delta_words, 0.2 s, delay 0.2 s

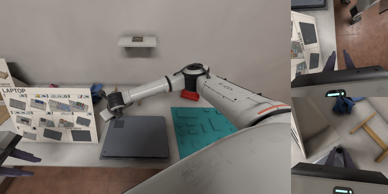R -193 519 329, -32 89 32, 69 0 72, 28. L -423 450 65, 0 100 0, 8 0 -100, 31. Base. Head -24 47. Camera 1368, 0 73 68, 100 0 0

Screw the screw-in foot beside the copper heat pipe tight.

R up 1 ccw 37 L right 0 open 1 B500500500
